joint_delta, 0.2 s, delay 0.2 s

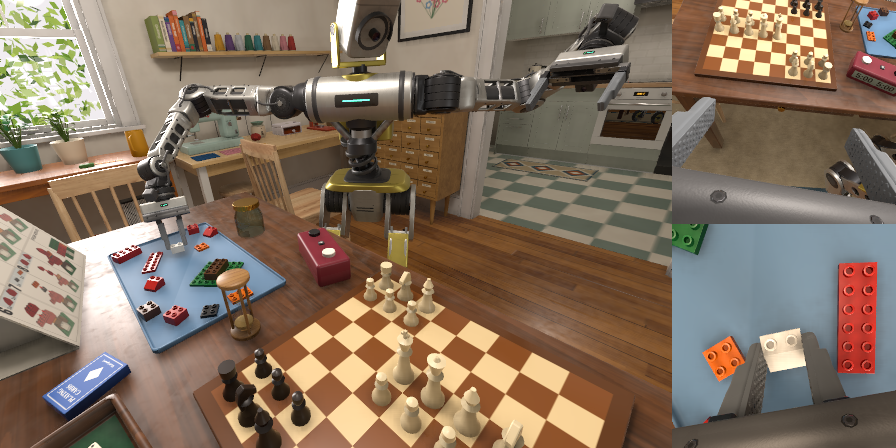R joints 2 96 -33 97 -67 42 -51, 373 -468 38, 29 26 -92, 66 -75 0, 30. L joints 102 126 -71 115 -46 80 -45, 266 434 352, 62 -50 -61, -65 -76 -5, 110. Torso joints 360. Base. Camera 986 155 428, -87 -23 -43, -23 97 -6

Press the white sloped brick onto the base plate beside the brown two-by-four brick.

R458555538601382430810470 B500500500
